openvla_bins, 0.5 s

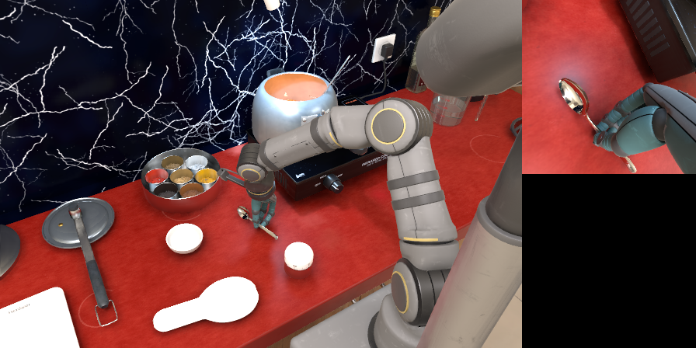R -7 119 1079, -23 90 38, 58 -19 79, 0, tips 13 34 104, 17 45 105, 3 46 104. Camera 810, 0 -76 -65

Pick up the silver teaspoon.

120 93 101 126 136 135 0 128 128 128 128 128 128 128 128 128
